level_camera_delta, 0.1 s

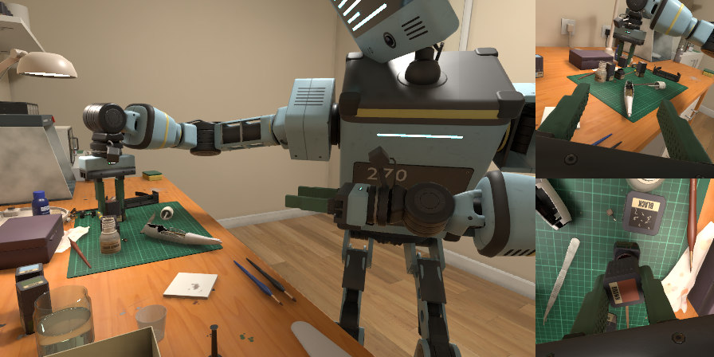R -377 218 740, -1 100 -1, -67 -1 -74, 31. L 59 141 555, -93 0 36, 36 1 93, 70. Camera 298, 0 19 98, 100 -2 0

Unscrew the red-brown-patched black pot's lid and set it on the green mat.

R501499511500535500469 L500500500
